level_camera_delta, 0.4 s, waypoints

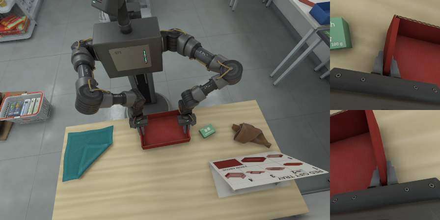R -173 967 328, 7 88 -47, -99 0 -15, 10. L 119 969 340, 7 89 -45, -99 0 -16, 10. Base. Camera 995, -2 89 45, 100 2 0

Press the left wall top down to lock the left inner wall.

R500506498497499500499 L500516497495501500499 B500500500
